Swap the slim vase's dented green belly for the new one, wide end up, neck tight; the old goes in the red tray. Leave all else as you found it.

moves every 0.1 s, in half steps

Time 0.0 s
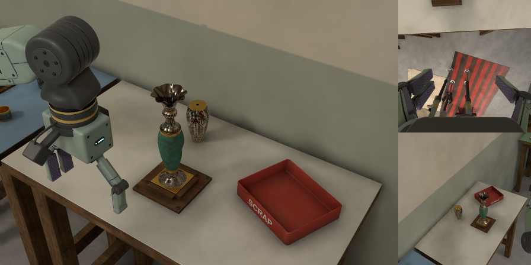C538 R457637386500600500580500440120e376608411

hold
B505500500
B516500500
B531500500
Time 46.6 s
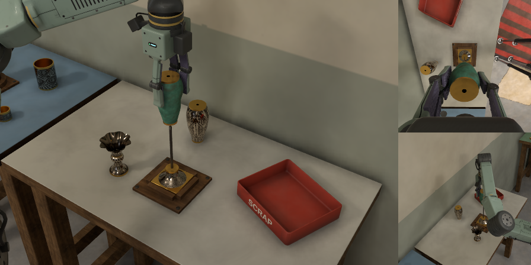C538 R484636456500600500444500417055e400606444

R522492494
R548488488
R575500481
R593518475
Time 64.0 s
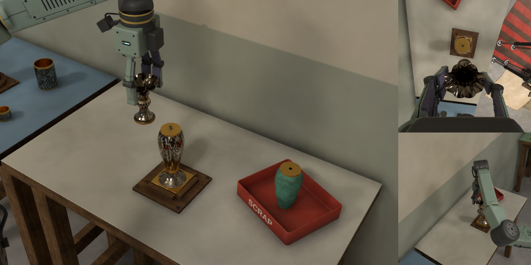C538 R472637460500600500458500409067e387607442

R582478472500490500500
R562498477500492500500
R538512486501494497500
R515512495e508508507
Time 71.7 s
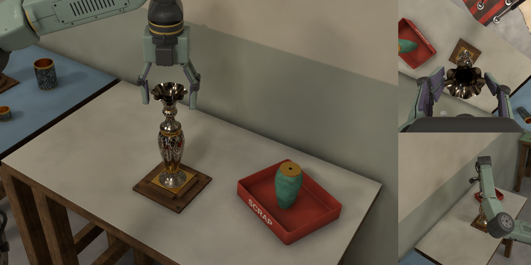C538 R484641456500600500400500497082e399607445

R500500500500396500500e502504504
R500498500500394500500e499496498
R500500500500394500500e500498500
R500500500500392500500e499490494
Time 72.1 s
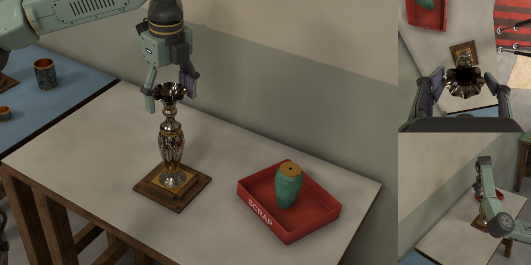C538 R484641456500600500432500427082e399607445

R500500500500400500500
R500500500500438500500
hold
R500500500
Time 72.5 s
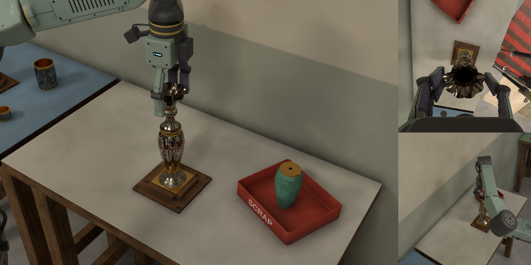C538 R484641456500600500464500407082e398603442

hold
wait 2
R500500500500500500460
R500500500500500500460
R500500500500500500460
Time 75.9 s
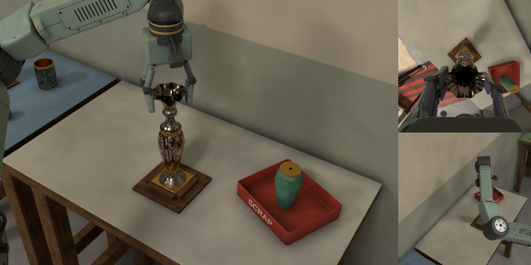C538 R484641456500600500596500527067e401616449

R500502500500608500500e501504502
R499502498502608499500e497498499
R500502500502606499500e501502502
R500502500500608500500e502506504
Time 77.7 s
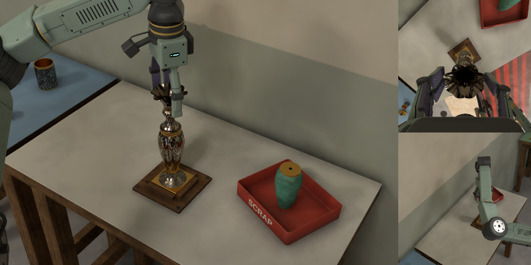C538 R484641456500600500536500407083e402618450

R499498498500456500500
R500500500500416500500
R501500502502398499500e483462479
R500500500500394500500
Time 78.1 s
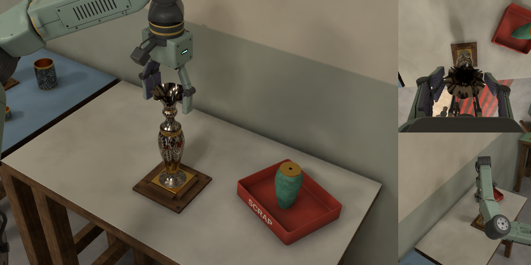C538 R484641456499600500582501443083e400612448

R500500500499396498500
R500500500499392498500e492482488
R500500500500394500500e497492495
R500500500500396500500e500500500
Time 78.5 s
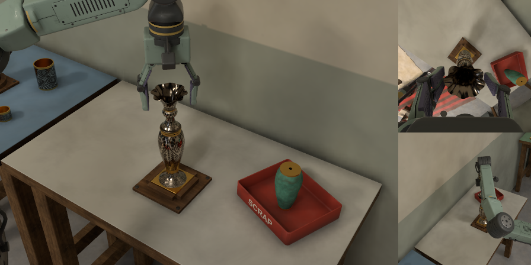C538 R484641456500600500598500519082e399608445

R500500500500394500500e499496498
R500500500500394500500e500498500
R500500500500392500500e501502502
R500500500500394500500e500502500
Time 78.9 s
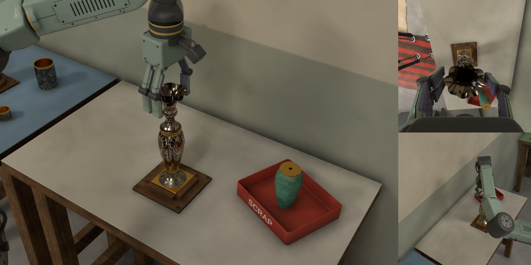C538 R484641456500600500556500583082e399607445

R500500500500394500500e502506504
R500500500500394500500e501502502
R500500500500396500500e501502502
R500500500500394500500e498494496
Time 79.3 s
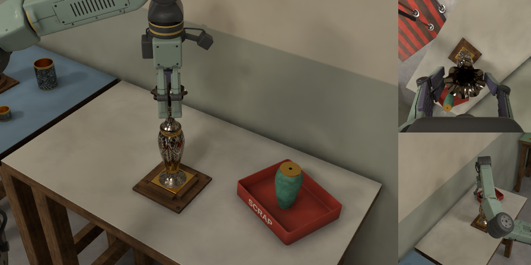C538 R484641456500600500482500598082e399608445

R500500500500392500500e499498498
R500500500500394500500e501504502
R500500500500394500500e500500500
R500500500500396500500e501504502
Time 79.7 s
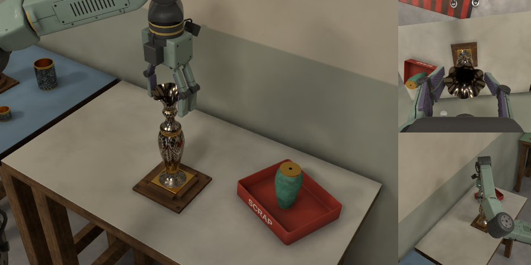C538 R484641456500600500418500557082e399608445

R500500500500394500500e499496498
R500500500500392500500e500500500
R500500500500394500500e499498498
R500502500500396500500e501502502
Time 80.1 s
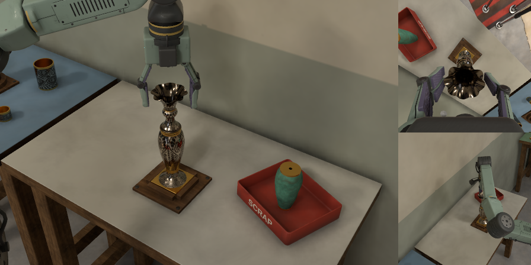C538 R484641456500600500402500482082e399607445

R500500500500394500500e502504504
R500500500500394500500e500500500
R500500500500394500500e498488492
R500498500500400500500e498494496
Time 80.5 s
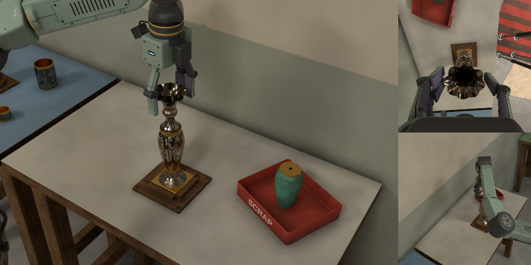C538 R484641456500600500444500417082e398607444

R500500500500440500500
R500500500500478500500
R500500500500496500500
hold
R500500500500500500460
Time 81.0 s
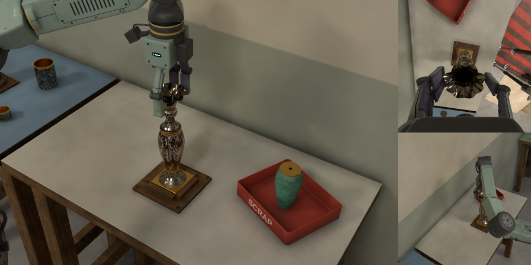C538 R484641456500600500460500408082e398606444

R500500500500500500460
R500500500500500500460
R500500500500502500460
R500500500500502500460
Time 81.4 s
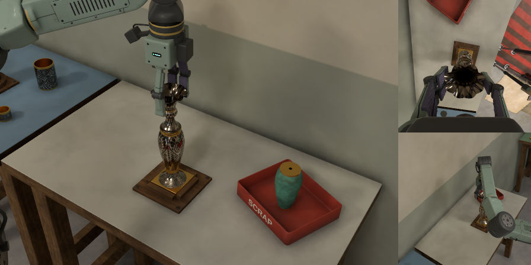C538 R484641456500600500460500409068e398606444

R500500500500500500490
R500500500500500500490
R500500500500500500490
R500500500500506500500
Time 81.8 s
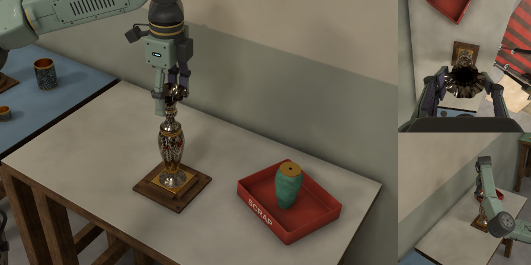C538 R484641456500600500459500409067e399606444

R500500500500544500500
R500500500500584500500e509538522
R500500500498602501500
R500500500498606501500
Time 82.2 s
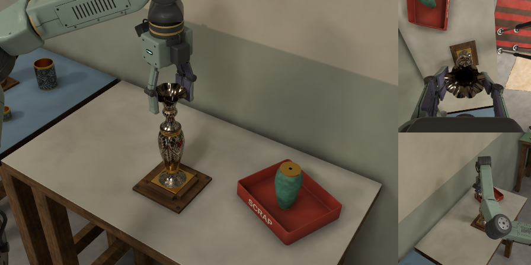C538 R484641456500600500420500439067e400612448

R499500498500606500500
R499500498500604500500e503512505
R500500500498608501500e501504502
R500500500498606501500e499498498
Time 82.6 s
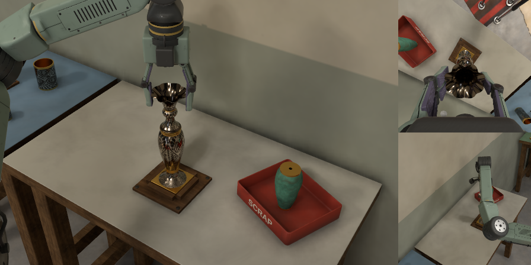C538 R484641456500600500401500513067e401616450

R500500500498608501500e503502501
R500500500500608500500e500498500
R500500500500606500500e501502502
R500500500500604500500e500498500
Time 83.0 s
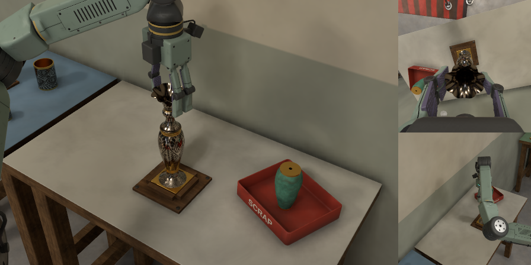C538 R484641456500600500440500580067e401616450

R500500500500606500500e503500501
R500500500500608500500e502498499
R502500499500606500500e503502501
R502502499500606500500e499498498
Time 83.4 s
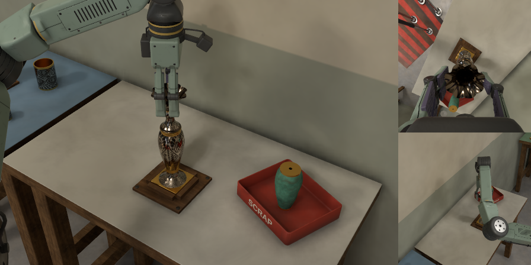C538 R484641456500600500513500599067e401616450

R500502500500608500500e500500500
R500502500500608500500e497498499
R500502500500608500500e501504502
R499502498500604500500e497500499
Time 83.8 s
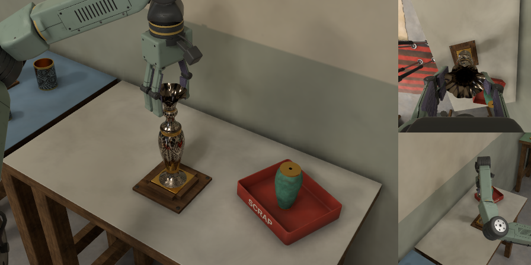C538 R484641456500600500580500561067e401616450

R499502498500606500500e500502500
R500502500500606500500e500500500
R500502500500606500500e501504502
R500502500500606500500e497498499
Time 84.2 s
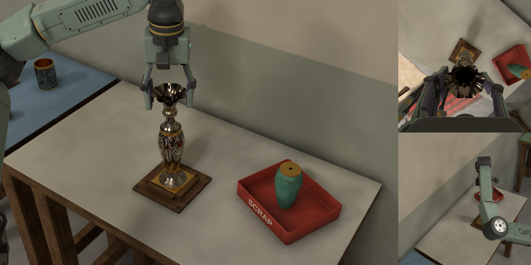C538 R484641456500600500599500486067e402616450

R500502500500604500500e498502501
R500502500500608500500e497500499
R500502500500608500500
R499502498500598500500
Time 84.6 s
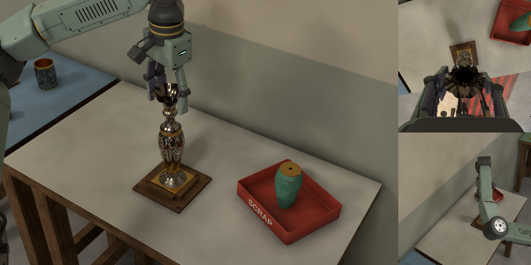C538 R484641456500600500561500421067e402617450

R500502500500564500500
hold
R500502500499504498500
hold
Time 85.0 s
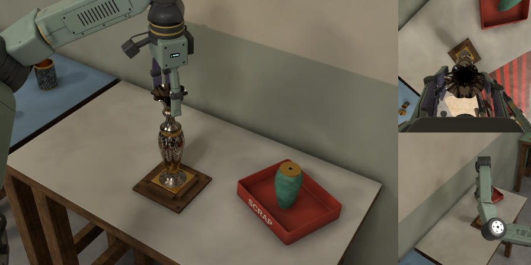C538 R484641456500600500536500407067e403620451

hold
R499502498500500500515
hold
R500500500499498498500
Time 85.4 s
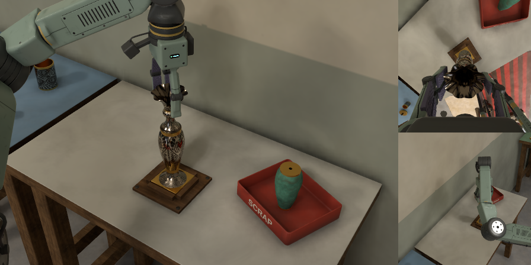C538 R484641456499600500535501406074e403620451

hold
hold
hold
R500500500500494500500
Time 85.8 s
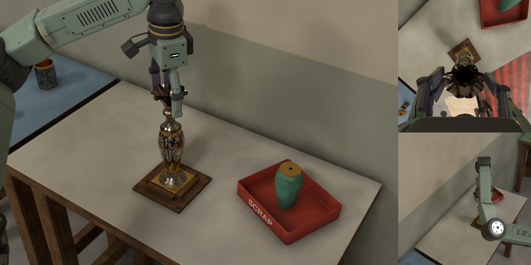C538 R484641456500600500536500407082e403620451

R500500500500456500500e491480491
R500500500500416500500
R500500500500398500500
R500500500500394500500
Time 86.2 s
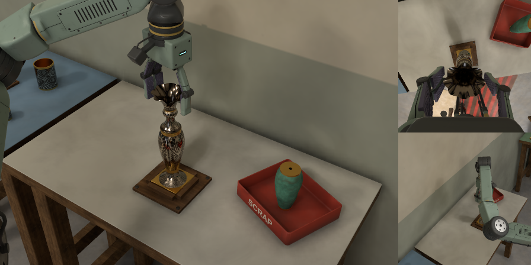C538 R484641456500600500570500429082e401615449

R500500500500396500500
R500500500500394500500e486458476
R500498500500394500500e491478486
R500498500500392500500
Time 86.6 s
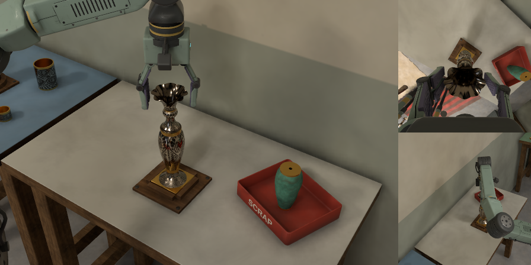C538 R484641456500600500600500508083e399608445

R500502500499392498500e498502501
R500500500500394500500e499504503
R500500500500396500500e501504502
R500500500500394500500e501504502
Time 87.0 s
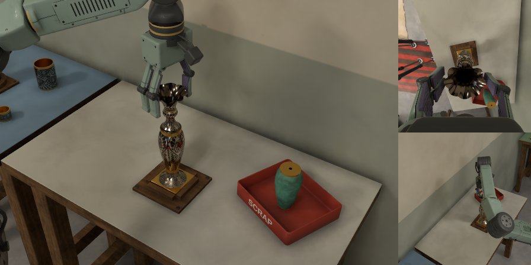C538 R484641456500600500565500576082e399607445

R500500500500392500500e498502501
R500500500500394500500e502504504
R500500500500394500500e499496498
R500500500500394500500e500500500
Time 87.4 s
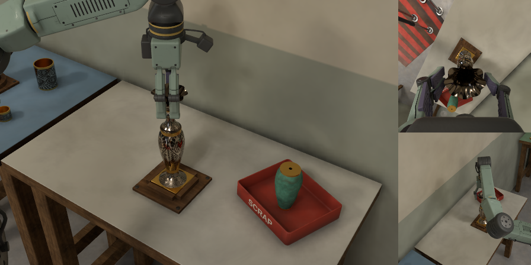C538 R484641456500600500491500600082e399608445

R500500500500394500500e499498498
R500500500500396500500e501502502
R500500500500394500500e502504504
R500500500500394500500e500500500
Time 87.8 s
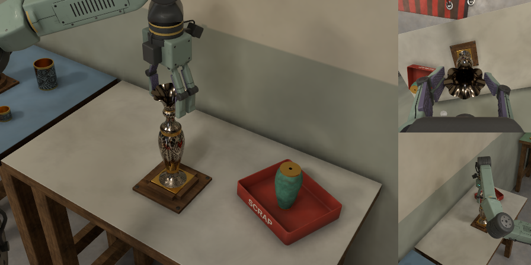C538 R484641456500600500424500565082e399608445

R500500500500392500500e499498498
R500500500500392500500e501496497
R500500500500396500500e501504502
R500500500500394500500e501502502
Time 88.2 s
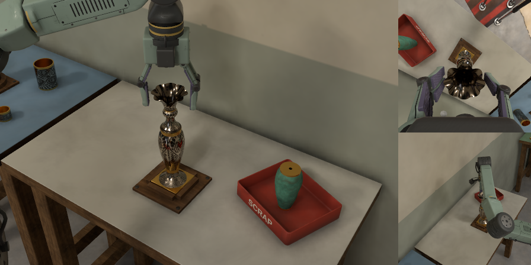C538 R484641456500600500400500491082e399608445

R500500500500394500500e501502502
R500500500500394500500e498494496
R500500500500394500500e499498498
R500500500500400500500
